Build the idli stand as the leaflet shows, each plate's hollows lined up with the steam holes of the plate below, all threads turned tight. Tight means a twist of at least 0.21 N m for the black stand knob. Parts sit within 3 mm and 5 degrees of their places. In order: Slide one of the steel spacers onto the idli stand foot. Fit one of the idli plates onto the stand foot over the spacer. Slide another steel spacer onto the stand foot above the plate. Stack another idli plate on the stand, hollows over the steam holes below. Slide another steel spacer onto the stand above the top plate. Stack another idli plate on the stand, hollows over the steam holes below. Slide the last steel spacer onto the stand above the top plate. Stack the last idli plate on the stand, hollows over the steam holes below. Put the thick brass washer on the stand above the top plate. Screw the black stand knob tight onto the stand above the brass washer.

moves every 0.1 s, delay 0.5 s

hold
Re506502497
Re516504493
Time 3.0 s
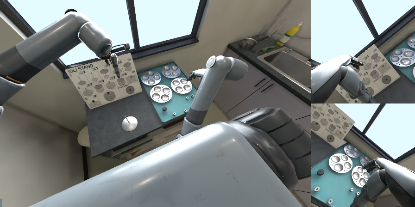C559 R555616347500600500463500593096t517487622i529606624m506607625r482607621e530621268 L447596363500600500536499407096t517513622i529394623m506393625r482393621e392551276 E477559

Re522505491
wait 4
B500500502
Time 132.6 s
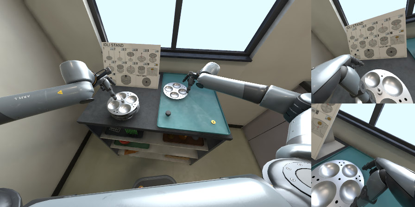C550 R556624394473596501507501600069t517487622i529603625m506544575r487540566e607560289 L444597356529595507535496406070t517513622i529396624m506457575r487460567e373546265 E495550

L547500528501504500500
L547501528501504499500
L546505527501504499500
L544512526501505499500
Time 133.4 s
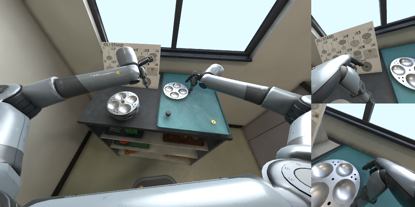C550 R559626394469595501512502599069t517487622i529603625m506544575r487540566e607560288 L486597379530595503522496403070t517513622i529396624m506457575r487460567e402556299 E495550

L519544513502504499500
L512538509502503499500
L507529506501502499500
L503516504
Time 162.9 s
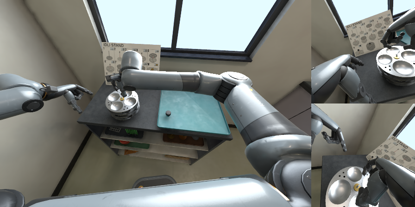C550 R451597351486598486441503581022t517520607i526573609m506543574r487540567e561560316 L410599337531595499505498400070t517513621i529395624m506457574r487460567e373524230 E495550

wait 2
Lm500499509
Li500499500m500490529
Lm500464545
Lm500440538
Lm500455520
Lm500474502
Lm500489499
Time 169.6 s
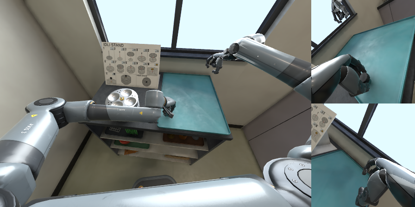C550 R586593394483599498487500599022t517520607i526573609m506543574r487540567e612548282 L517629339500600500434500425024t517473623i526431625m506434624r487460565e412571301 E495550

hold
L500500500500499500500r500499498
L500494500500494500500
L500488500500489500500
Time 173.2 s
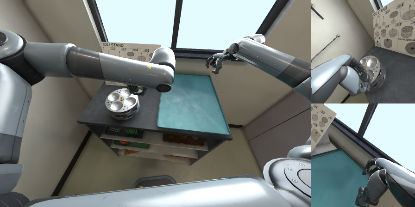C550 R586593394483599498487500599022t517520607i526573609m506543574r487540567e612548282 L478590343491600502593509463023t517473623i525431625m506436624r486457556e421528305 E495550

L479500501500481501500t502483495i499511497m500506498e508481493
L480500502501482500500t502484495i499510497e508482493
L482500501501484500500t503482495i499511497e509484493
L485499501500487501500t503481495m500507498e512485493
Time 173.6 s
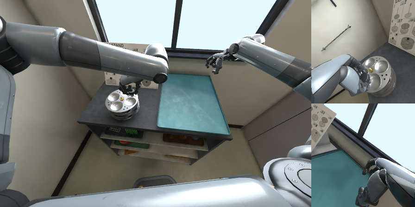C550 R586593394483599498487500599022t517520607i526573609m506543574r487540567e612548282 L467589344489599501599511494022t517473623i525432625m506436624r486457556e422518302 E495550

L491499501500492501500t502483495m500506498e510489496
Lt502485496i499510498m500505498
Lt502487497i499509498m500504499
hold
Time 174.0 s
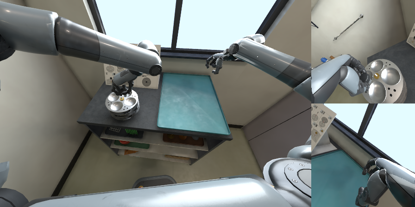C550 R586593394483599498487500599022t517520607i526573609m506543574r487540567e612548282 L459590345489599499597511522023t517473623i525432624m506436624r486457556e425510298 E495550

hold
L497503502
L494506506500500499500e502500500
L492509508500500498500e505498499
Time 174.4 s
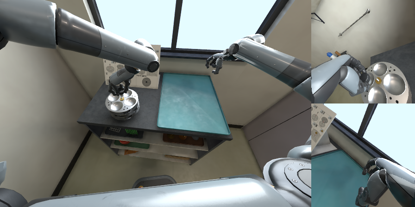C550 R586593394483599498487500599022t517520607i526573609m506543574r487540567e612548282 L455589346489599498594511531023t517473623i525431625m506436624r486457556e428506297 E495550

L492509509e503500500
L494508507500500499500e500503502
L496506503e499503502
L498504501
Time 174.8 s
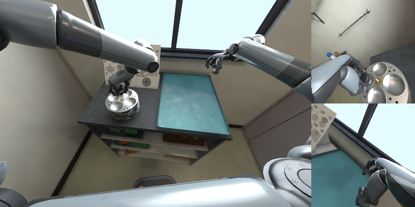C550 R586593394483599498487500599022t517520607i526573609m506543574r487540567e612548282 L455590346489599498594511531023t517473624i525431625m506435624r486457556e428506297 E495550

hold
hold
hold
hold
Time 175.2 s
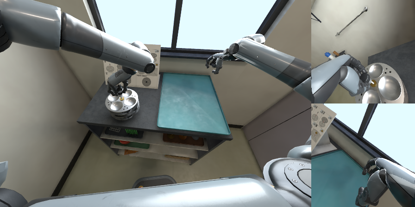C550 R586593394483599498487500599022t517520607i526573609m506543574r487540567e612548282 L452594350491600498595509531023t517473624i525431625m506435624r486457556e429507297 E495550

L500501500
L500503500
L500504500
L500504500
L500505500
L500505500
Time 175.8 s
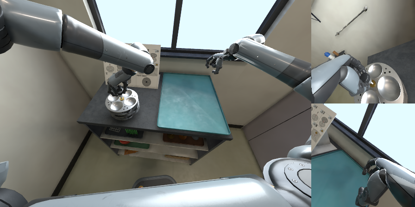C550 R586593394483599498487500599022t517520607i526573609m506543574r487540567e612548282 L452595350491600498595509531023t517473624i525431625m506435624r486457556e429507297 E495550

L500503500
hold
hold
L500502499
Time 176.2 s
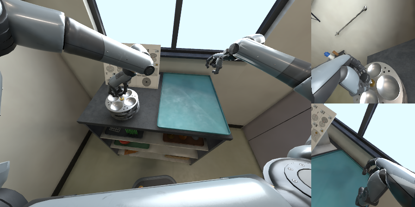C550 R586593394483599498487500599022t517520607i526573609m506543574r487540567e612548282 L452596350491600498595509531023t517473624i525431625m506435624r486457556e430508298 E495550

L500504499
L500505499
L500504500500503500500
L500503499500513500500m500505498
L500503498500524499500t502484495i499511497m500506497
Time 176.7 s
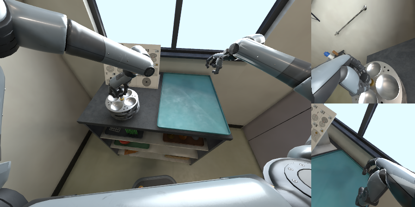C550 R586593394483599498487500599022t517520607i526573609m506543574r487540567e612548282 L452598350491600498595509531023t517473624i525431625m506435624r486457556e430509298 E495550

L500503497500528499500t502482495m500507497
L500503498500528500500t501482495i499512497e489488489
L500503498500527500500
L500502497500527500500
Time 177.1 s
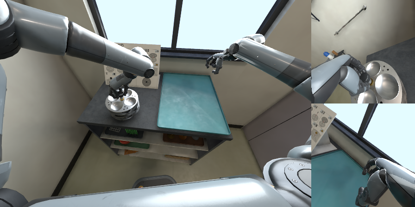C550 R586593394483599498487500599022t517520607i526573609m506543574r487540567e612548282 L452599350491600498595509530023t517473623i525431625m506435624r486457556e430509299 E495550

L499502498500527500500
L499502498500527500500
L499502497500526500500
L499502498499526500500e471504487
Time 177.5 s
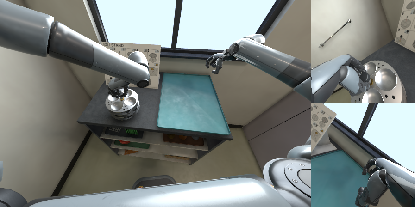C550 R586593394483598498487500599022t517520607i526573609m506543574r487540567e612548282 L451599350491600502599509493022t518472623i526431625m506436624r486457556e425505295 E495550

L499502498499527499500e466510486
L499502497500527499500e462516485
L499502497501527500500e460520484
L499501498500526500500e463521482
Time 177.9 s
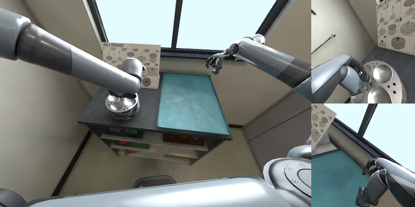C550 R586593394483598498487500599022t517520607i526573609m506543574r487540567e612548282 L451599350492600505591510460022t518472623i526431625m506436624r486457556e418502290 E495550

L498501498500526500500e465522480
L498501499500527500500
L498501499500527500500
L498501499501527500500e477515476
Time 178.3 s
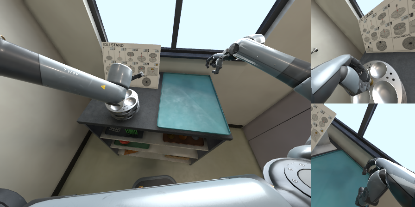C550 R586593394483598498487500599022t517520607i526573609m506543574r487540567e612548282 L450599350495600507566509425022t518472623i526431625m506436624r486457556e404505284 E495550

L498501499501526500500
L497500499500526500500
L497500500500527500500t500483495i499513496
L498501500500527500500e488508484
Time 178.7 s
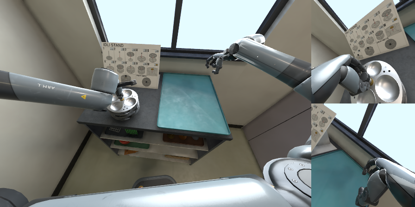C550 R586593394483598498487500599022t517520607i526573609m506543574r487540567e612548282 L450600350498600509533509406022t518472623i526431625m506436624r486457556e390513277 E495550

L497501500500526500500
L497501501500526500500e495504492
L497501501500526500500e498502496
L497501502500526500500e500499500
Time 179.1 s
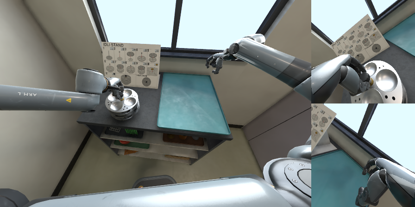C550 R586593394483598498487500599022t517520607i526573609m506543574r487540567e612548282 L450599350501600509495509401022t518472623i526431625m506436624r486457556e382518268 E495550

L496501503501525500500e502498504
L496501503501524500500e501503506
L497501503500524500500e499511509
L498502502500526501500
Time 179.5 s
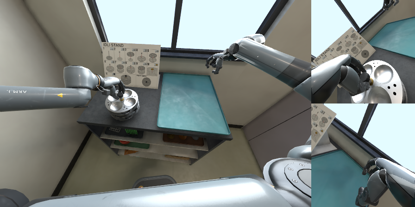C550 R586593394483598498487500599022t517520607i526573609m506543574r487540567e612548282 L449600350504600507457508410022t517472623i526431624m506436624r486457556e379520263 E495550

L498502502500527500500
L498502503500526500500
L499501503500526500500
L499501503500527500500
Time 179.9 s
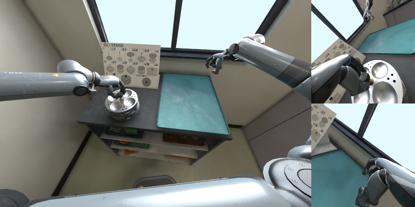C550 R586593394483598498487500599022t517520607i526573609m506543574r487540567e612548282 L449600351507600506428509431022t517472623i526431624m506436624r486457556e379520265 E495550

L499501503500527500500
L500501503499526500500e512509522
L500501503499526500500
L500501503500527500500
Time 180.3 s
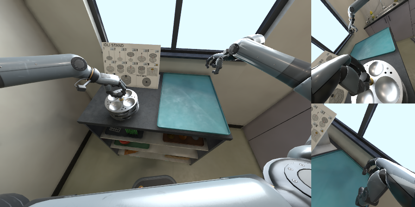C550 R586593394483599498487500599022t517520607i526573609m506543574r487540567e612548282 L449600351508600503407509463022t517472623i526431624m506436624r486457556e379526270 E495550

L500501503500527500500
L500502502500526500500e519506523
L501502502500526500500
L501501503500526501500
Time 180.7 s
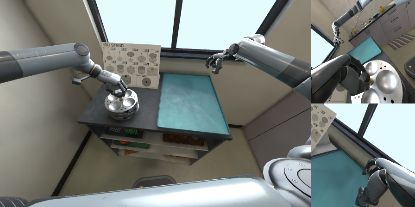C550 R586593394483599498487500599022t517520607i526573609m506543574r487540567e612548282 L450600351509600499400509501022t517472623i526431624m506436624r486457556e383531279 E495550

L501502503500528501500
L502502502500530500500
L502502502500521500500
L501501502500509500500
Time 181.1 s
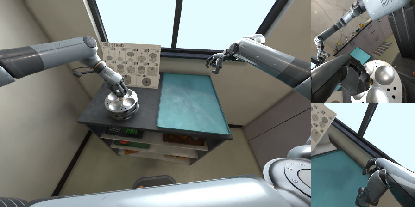C550 R586593394483599498487500599022t517520607i526573609m506543574r487540567e612548282 L450600352508600495408510539022t517472623i526431624m506436624r486457556e390535289 E495550

hold
hold
L501501500505500503500t500486496i499511498m500506498
L502500498508500506500t500494499i500505499m500503499e493487493
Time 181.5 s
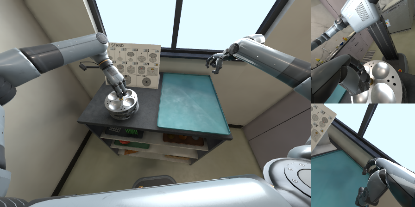C550 R586593394483599498487500599022t517520607i526573609m506543574r487540567e612548282 L450599352506600493427509568022t517472623i526431624m506436624r486457556e400538297 E495550

L502499499506500505500t500501500i500499500m500499500
L501499500502498502500
L500500500501487500500t500500499i500497500m500497500
L500500499501473500500t500501500i500497500m500497500
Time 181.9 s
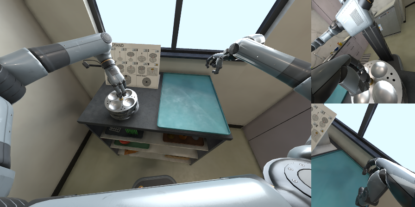C550 R586593394483599498487500599022t517520607i526573609m506543574r487540567e612548282 L451599352505600492437509577022t517472623i526431624m506436624r486457556e402539299 E495550

L500499498500459500500t500504500i500496500m500495500e474490474
L500498497500450499500t500509500i501494500m500492500r500501505
L500498497500446499500t500509500i500497500m500493501e472481461
L501499498501445499500t500505500m500495501r500501505
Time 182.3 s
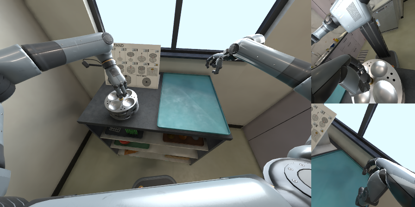C550 R586593394483598498487500599022t517520607i526573609m506543574r487540567e612548282 L451599352499600500436500577026t517474624i526430624m506435624r486457556e399535296 E495550

L502499500501451499500t500501500r500501505
L502499500501457499500t500499500r500501505e492480474
L501499500500461499500
L502499500501465499500t500499500e501479485
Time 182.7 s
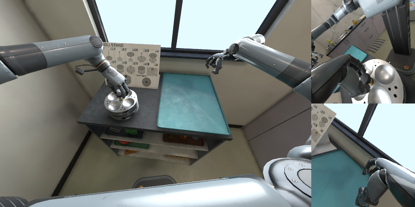C550 R586594394483598498487500599022t517520607i526573609m506543574r487540567e612548282 L451600351499600500405499532035t517479624i526425625m506429624r487458558e389532286 E495550

L501499500501468499500r500500501
L501499499500469499500e501489492
L501500499500467499500
L500500500500465500500
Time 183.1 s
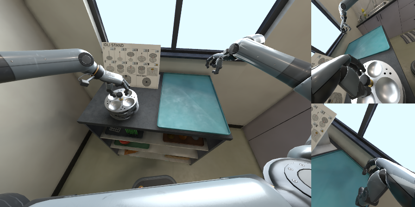C550 R586593394483598498487500599022t517520607i526573609m506543574r487540567e612548282 L451599351498600499408498460043t517483623i526424625m506424625r487460565e382524273 E495550

L499500500501463500500
L500500501501458500500e507500514
L500500500500450499500
L500499501500446499500e525491532
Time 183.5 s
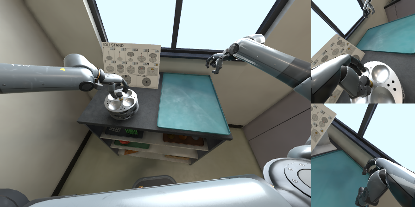C550 R586593394483598498487500599022t517520607i526573609m506543574r487540567e612548282 L451599351499600499438499421042t517483624i526424625m506424625r487460567e382517268 E495550

L500500500500445500500
L499500500499445501500e538490537
L499501499499444501500
L500500499499444501500e540498532
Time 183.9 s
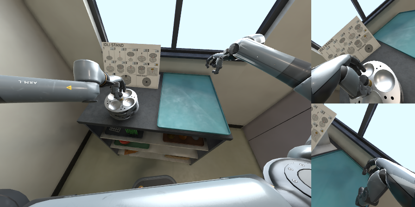C550 R586593394483599498487500599022t517520607i526573609m506543574r487540567e612548282 L451599351500600499490499401042t517483624i526424625m506424625r487460567e383518271 E495550

L500500499498445500500
L500500499498451500500
L500501498499460500500
L500500498499475500500e515502509
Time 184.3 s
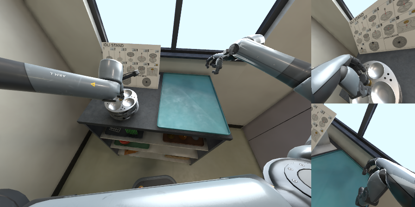C550 R586594394483599498487500599022t517520607i526573609m506543574r487540567e612548282 L450599351501600500565499424042t517483624i526424625m506424625r487460567e395515284 E495550

L501500499499490500500
hold
hold
hold
